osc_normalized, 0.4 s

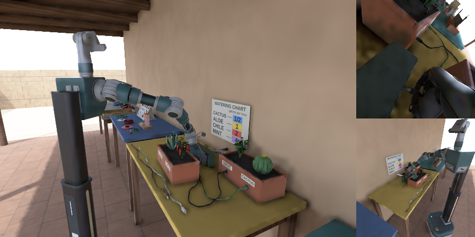R 401 -554 24, 10 5 -99, -68 -73 -10, 2, tips 17 34 106, 19 56 107, 7 45 63, -10 43 56, -22 41 51. Base. Camera -773 -872 626, 91 36 -23, 37 -93 -1

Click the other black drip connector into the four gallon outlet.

[0.059, -0.091, 0.016, 0.000, 0.000, 0.000, 1.00, 0.000, 0.000, 0.000, 0.000, 0.000, 0.000, 0.000, 0.000, 0.000, 0.000, 0.000, 0.000, 0.000, 0.000, 0.000, 0.000, 0.000, 0.000]
